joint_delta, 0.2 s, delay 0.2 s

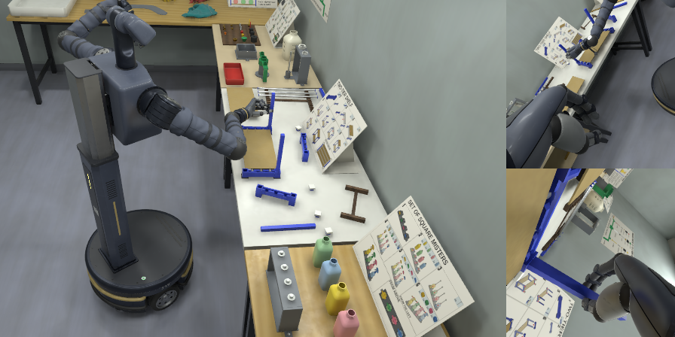R joints 51 24 -78 83 -43 -55 14, 709 -110 140, 83 -55 1, 55 83 4, 10, tips 12 34 124, 23 59 125, 8 60 125, -10 43 56, -22 41 51. L joints 113 102 -84 102 -56 98 126, 330 470 337, 1 0 -100, -42 91 0, 15, tips 15 -32 125, 24 -62 125, 6 -62 125, -10 -40 66, -21 -40 59. Torso joints 651. Base. Camera -547 -1384 1222, 53 57 -63, 77 -63 8

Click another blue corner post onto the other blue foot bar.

R508501486500509493504508t499495500i499504500m500504500r500499500l500500500 L500500500500500500500499t500500500i500500500m500501500r500501500l499500500 B500500500
